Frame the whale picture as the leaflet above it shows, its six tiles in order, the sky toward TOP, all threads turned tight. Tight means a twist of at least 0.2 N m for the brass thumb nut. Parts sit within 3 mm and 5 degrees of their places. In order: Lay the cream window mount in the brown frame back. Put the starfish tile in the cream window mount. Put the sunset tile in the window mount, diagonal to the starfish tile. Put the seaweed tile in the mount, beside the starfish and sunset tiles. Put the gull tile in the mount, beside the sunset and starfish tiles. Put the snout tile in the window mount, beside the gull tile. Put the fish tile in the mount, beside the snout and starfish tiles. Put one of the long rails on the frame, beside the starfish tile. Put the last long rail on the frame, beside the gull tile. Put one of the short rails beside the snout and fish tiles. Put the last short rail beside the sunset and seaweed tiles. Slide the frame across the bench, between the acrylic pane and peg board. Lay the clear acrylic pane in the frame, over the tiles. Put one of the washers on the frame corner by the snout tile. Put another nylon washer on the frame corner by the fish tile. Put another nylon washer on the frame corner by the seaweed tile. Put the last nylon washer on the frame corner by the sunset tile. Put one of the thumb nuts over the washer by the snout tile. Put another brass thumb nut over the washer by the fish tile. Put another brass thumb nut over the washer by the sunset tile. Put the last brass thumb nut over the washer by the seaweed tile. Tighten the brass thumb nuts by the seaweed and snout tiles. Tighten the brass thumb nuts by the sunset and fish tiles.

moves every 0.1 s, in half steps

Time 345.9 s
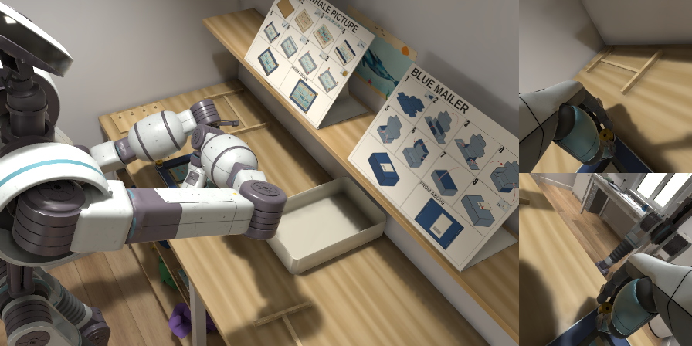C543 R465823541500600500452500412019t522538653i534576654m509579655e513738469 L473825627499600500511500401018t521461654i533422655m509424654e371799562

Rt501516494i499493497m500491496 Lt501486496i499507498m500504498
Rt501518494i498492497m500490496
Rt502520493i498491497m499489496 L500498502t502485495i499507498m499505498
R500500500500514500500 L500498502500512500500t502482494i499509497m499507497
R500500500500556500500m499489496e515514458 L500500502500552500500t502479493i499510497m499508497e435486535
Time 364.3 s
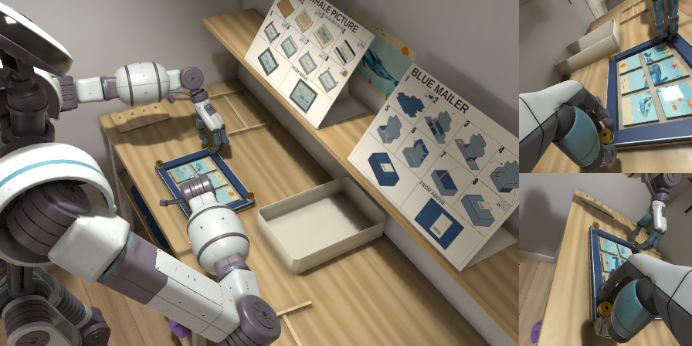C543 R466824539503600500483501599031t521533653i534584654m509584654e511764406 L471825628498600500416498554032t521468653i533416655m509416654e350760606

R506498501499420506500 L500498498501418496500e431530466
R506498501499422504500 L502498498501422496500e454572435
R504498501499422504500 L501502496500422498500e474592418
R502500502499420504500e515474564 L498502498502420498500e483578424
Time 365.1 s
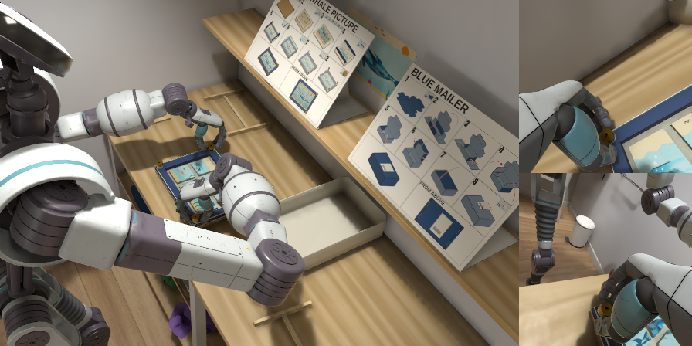C543 R467824539501600501404501527031t521533653i534584654m509584654e521746432 L471825627499600498415499447032t521468653i533416655m509416654e342786580

R501500504498392500500e483476623 L503500496502392502500
R499500504496392499500 L504498499504390503500
R499500504496392497500e475468620 L504500501504390503500
R498502502496404499500t500503500i500499500m500498500 L503504496501404504500t500499500i500502500m500502500
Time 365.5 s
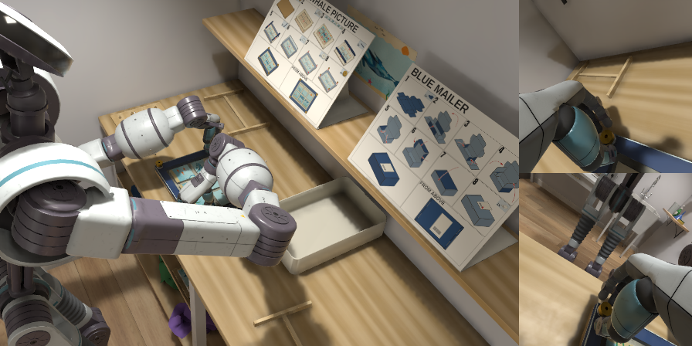C543 R467824540500600501418500443031t521533653i534584654m509584654e517741456 L472825627501600498487498401032t521468653i533416655m509416654e364800561

R500500502496444497500t500505500i500496500m500494500 L503500496501444504500t500496500i500505500m500505500
R500500502498480498500i500492500m500495500 L502496498503480505500t500492500m500508500
Rt500505500i500494501m500495500 Lt500491500i500505500m500504500
Rt500505500m500495500 Lt500497500i500505500m500504500
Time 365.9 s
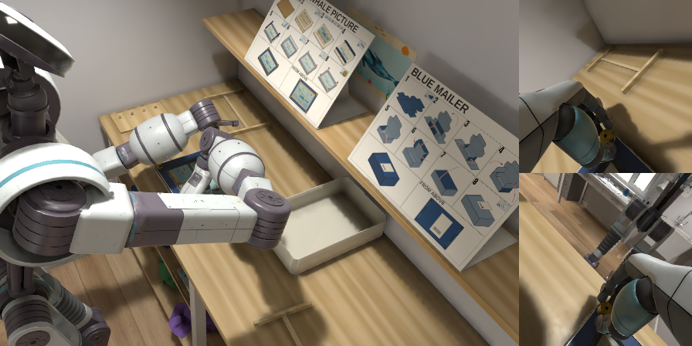C543 R466824540500600500435500424021t522537653i534578654m509579654e515740463 L472825627499600499512499401020t521463653i533421655m509422654e374801557

Rt500501500i499500500m500499500 L500500500t500501500i500501500m501500500
Rt501513496i499494498m499495498 Lt501491497i499505498m500505498
Rt502525491i498489496m499489495 Lt502479493i499509496m500509496
R500500500500514500500t503529489i498487495m499487494 L500500500500514500500t502482494i499508497m499507497
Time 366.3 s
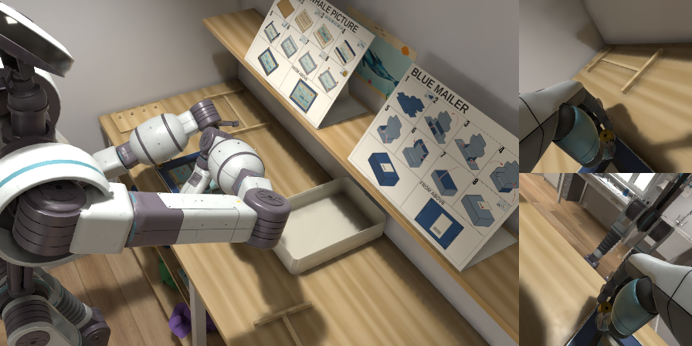C543 R467824540500600500435500424017t522540653i534576654m509578654e515740463 L472825627499600500512500401017t521462653i533423654m509424653e374801557

R500500498500552500500t502524492i498488496e514512454 L500500502500552498500t502484496i499507498e431488535
R498500498500588500500t501520494i498490497m499489496 L498498502500588498500t502482495i499508498m499507498
R500500498500606500500t503523492i498489497m499487495e524526395 L496498501500606498500t502479493i499510497m500508497
R500500498502608500500t504526490i498488496m499486494 L497500504498610498500t501476491i498512496m500509496
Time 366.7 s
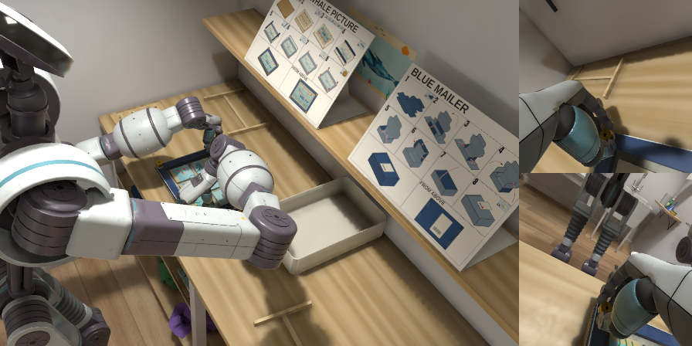C543 R467824540501600499405501469015t520541653i533574654m508577654e519743449 L472825627498600500459500409014t523459652i534424654m508426653e355797567

R500500498502608500500t504527490e519518379 L497498504498610498500t501474490i497514495m500511495
R500500498502606500500t504525491i498489496m500488495 L497498504498606498500t500472489i497515495
R500500498504598503500t505523492 L499498504496596497500
R500500498504590501500 L499498504496590497500
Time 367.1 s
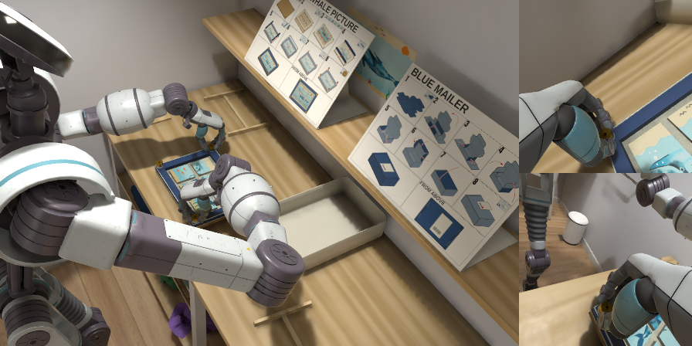C543 R467824540501600499410502543013t520542652i534574654m508576654e521747427 L472825627498600501407498462013t524458652i534424654m508426653e340780587

R500500498504584501500t505521493i498490497m500490496e484538414 L500498502496584497500
R500500500504580501500i498491497 L500498502496580497500t499474490e512442557
R498500498502578500500t504520493e467554433 L502498500498578498500e525432565
R498500500502578498500 L502498500498578500500t499476491i498514495e540434562
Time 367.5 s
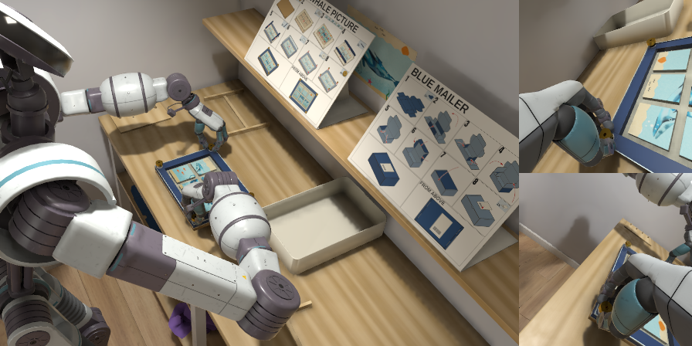C543 R467824539500600499443501582014t521542653i534575654m509576654e517755412 L472825628499600501401499514013t523458652i534424654m508426653e341766600

R498500500502580498500t504519494 L500498502498578500500
R498500500502584498500m500491496 L500498502498582500500t499478492i498512496m500509496
R498500500501592496500 L502498500498592502500
R498500502501600496500 L502500500500600502500t498479492
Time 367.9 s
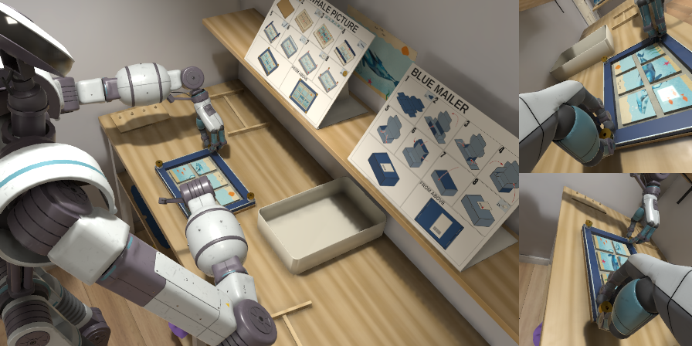C543 R466824539499600499509501600014t520542653i534574654m509576654e504772405 L472825628500600500432500574013t523458652i534424654m509426653e356761606

R498500502501604496500e398600525 L502500500500604502500i497511496
R498500502501608496500 L502498500500606502500
R500500502499608496500e390586570 L502498500502608502500
R498500502499600496500 L502498500502598502500t499477491i498513495m500511495
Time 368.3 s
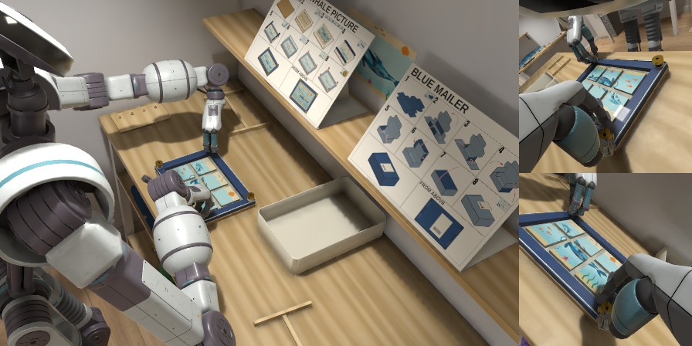C543 R466824540498600500576501565014t521541653i534574654m509576654e482792413 L472825628501600499503501600013t522458652i533424654m509426653e380757608

R498498502499562496500 L502498500501560504500
R498498500 L502498500503522505500t500476491
Lt500475491m499512495
hold
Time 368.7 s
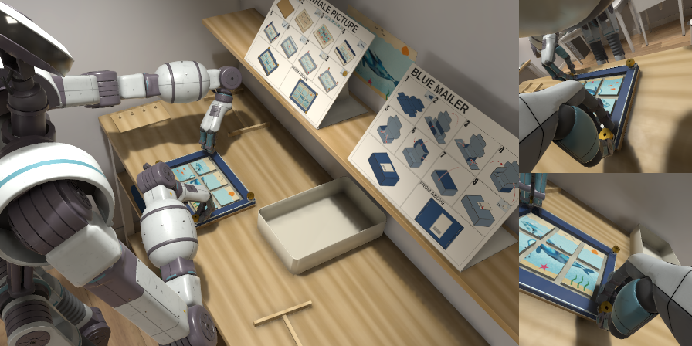C543 R466824540500600500591500542014t521541653i534575654m509576654e474797419 L472825628500600499530501595013t522458652i534424654m509425653e387754607

Rt504515495i498493497m500492497 Lt500480493i498511497m499510496
Rt501506498i499497499m500497499 L500498500500500500500t500492498i499504499m500504499
Rt500499500i500501500m500501500 Lt500501500i500499500m501500500
Lm501499500
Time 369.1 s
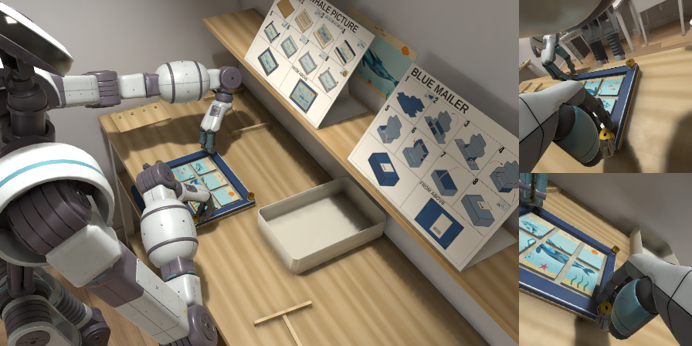C543 R466824540500600500591500542016t521540653i534576654m509577654e474797419 L472825628500600499530501595015t522459652i534423654m508425654e387754607

Rm500501500 Lt500501499
Rt500499500i500501500m500501500 Li500500499m500499499
Rt500498500i500502500m500503500 Lt500502500i500498500m500498500
Rt500493500i500507500m500507500 Lt500506501i499494500m500494500
Ri499508500m500508500 Lt500507501i499493500m500492500
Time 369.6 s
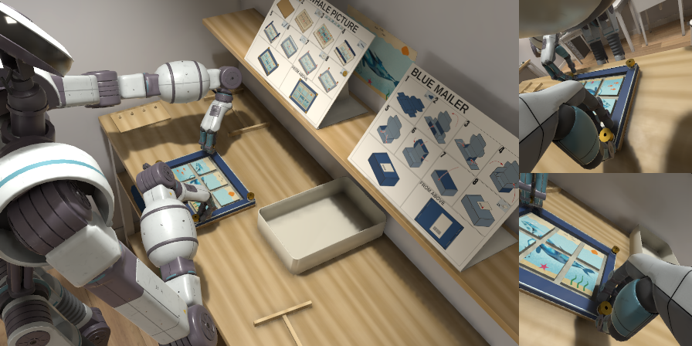C543 R466824540500600500591500542026t521535653i534581654m509582654e474797419 L472825628500600500530500595024t522463652i534418654m509420654e387754607

Ri499505500m500504500 Li499495500m500494500
R500502500500496500500t501498500m501500500e511494498 L500500500500496500500i500499501m500498501
R502500500500460500500i500499500m500498500e548472470 L498500500500460500500
R504498499500420500500 L496500499500418500500
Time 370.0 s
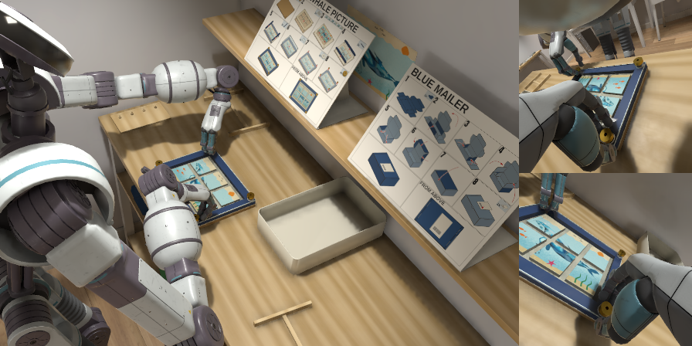C543 R466824540501600500581500559032t521532653i533584654m509584654e478795417 L472825628499600500511500599031t522467653i534416655m509416655e385755607

R505498497500398502500e606422427 L494498499500396500500i500501500e394524502
R501498496500392502500 L496496499498392500500
R502498498502392502500e607398456 L496498501498394498500
R502500498501396504500 L496502499498396498500t500500501
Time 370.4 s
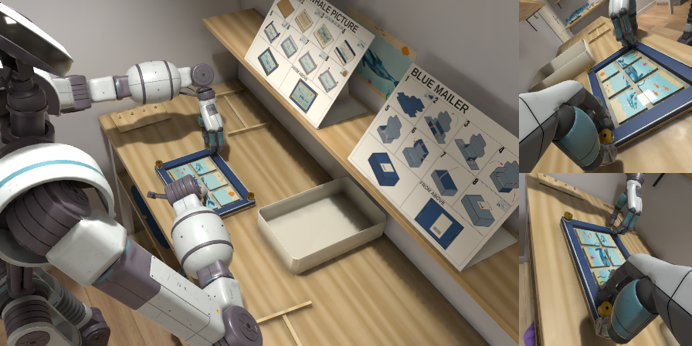C543 R466824539503600499516500599031t522532653i533583654m509584654e499777406 L471825628498600500438498579031t522468653i534416655m509416655e363760607

R506498499501404506500 L498498500501402496500
R506498501499412506500 L498498500501410496500
R504498501499418504500 L498500498499418496500e424520473
R504498501499420504500 L501500496499420496500e446556446
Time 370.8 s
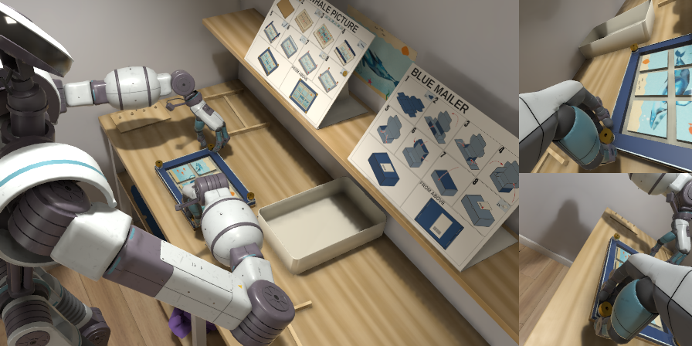C543 R466824539502600500453501588031t522532653i533583654m509584654e516757409 L471825628499600499403499526031t522468654i534416655m509416655e344763604

R506500501499422504500 L500500498500422498500e469588420
R504500503499422504500 L498500498502420498500e482586418
R501498504500418502500 L498500500502416500500
R501498504498414502500 L500500500502414500500e508566428
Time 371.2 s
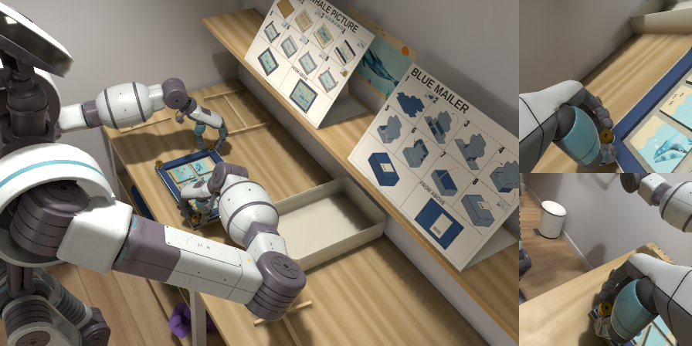C543 R467824539501600501412501548031t522532653i533583654m509584654e521747422 L471825627499600499406499467031t522468654i534416655m509416655e339779589

R501500504498406502500 L500500498502406500500
R501500504498396502500 L500502498502396500500
R500500502498392502500 L502500498504392503500
R500498502496392499500e481476623 L502502498504392503500
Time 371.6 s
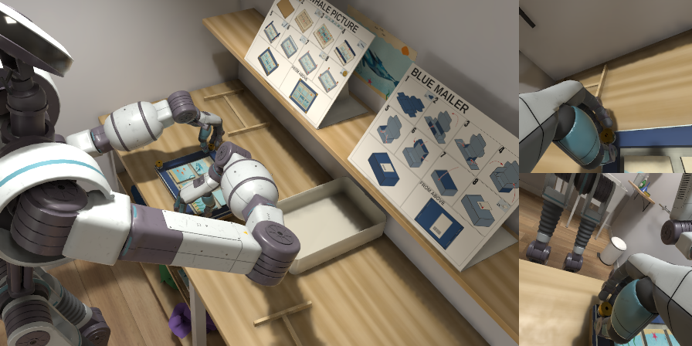C543 R467824540500600501403500475031t522532653i533583654m509584654e520745442 L471825627500600498453498412031t522468654i534416655m509416655e350794570

R499500504496392497500 L505500497504392503500
R499500504498396498500i500499500m500499500e475468609 L503502496502396502500t500498500i500503500m500502500
R500500502496430499500t500504500i500496500m500496500 L503500496501430504500t500494500i500506500m500506500
R500500502t500507500 L503498496503470505500i500506500
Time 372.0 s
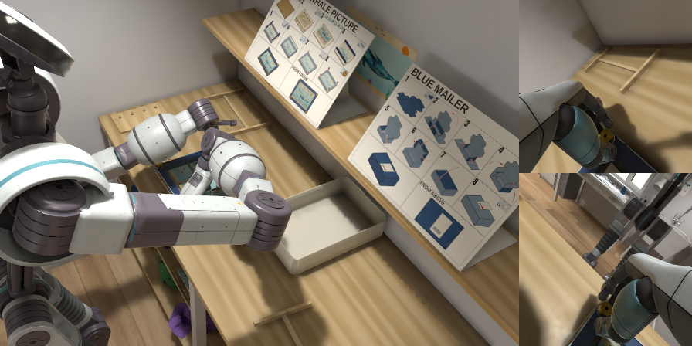C543 R467824540500600501433500426030t522533653i533582654m509583654e516740462 L472825627501600498509498400027t522466654i534419655m509418655e373802555

R500500500498494498500t500509500i500496500m500496500 Lt500494500i500506500m500506500
R498500500t500503500i500495500m500496500 Lt500499499i500502499m500501499
Rm500496500 Lt500492497i499504498m500503498
Rt500498500i500496500m500496500 Lt502480493i498509496m499508496
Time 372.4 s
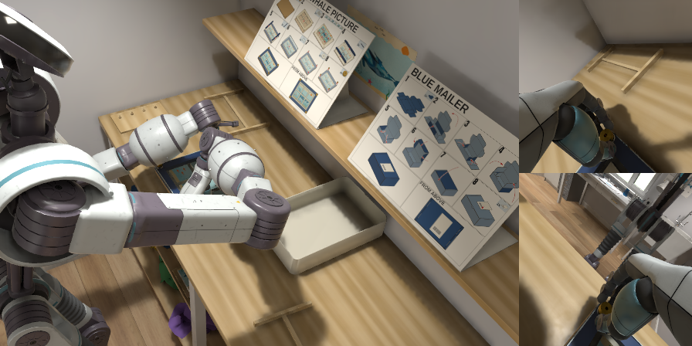C543 R467824540500600500435500424019t522538653i534577655m509577654e515740463 L472825627499600500512500401018t522461653i534424654m509423654e374802555

Rt500511497i499497498m500497498 L500500502t503470489i498515495m499513494
Rt502524493i498491497m500492496 Lt503469488i498515495m499513494
Rt503533487i498486494m499486493
R500500500500506500500t504531488 L500498502500506500500t504470488i497514495
